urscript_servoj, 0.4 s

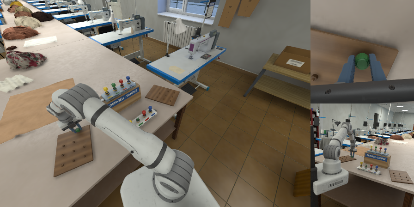R joints -36 57 70 0 53 19, 604 394 34, -1 0 -100, 30 -95 0, 26. Torso joints 488. Base. Camera -5 114 730, 61 -32 -73, -46 -89 0
servoj([-0.6274, 0.9972, 1.2295, 0.0010, 0.9214, 0.3230])
rq_move(195)
set_torso([0.488])
set_base([0.000, 0.000, 0.0000])

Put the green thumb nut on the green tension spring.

servoj([-0.5746, 0.8240, 1.4298, 0.0009, 0.8945, 0.2704])
rq_move(225)
